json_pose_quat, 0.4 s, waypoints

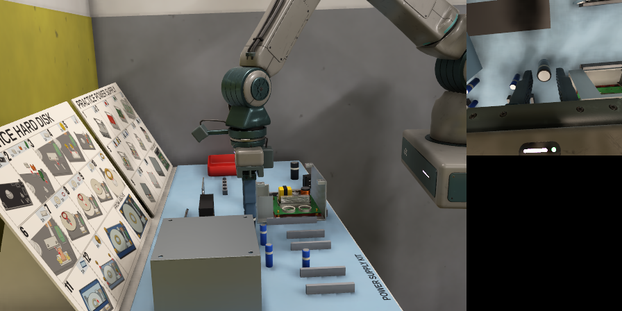R 521 272 66, 0 0 -100, 17 -98 0, 35. Base. Camera 422 1097 369, 15 -96 -24, -99 -14 -3
{"arm": {"position": [0.521, 0.272, 0.066], "rotation": [0.001, 0.996, 0.088, 0.000], "gripper": 0.035}, "base": [0.000, 0.000, 0.000]}

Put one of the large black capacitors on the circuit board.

{"arm": {"position": [0.521, 0.272, 0.053], "rotation": [0.001, 0.996, 0.091, 0.001]}}
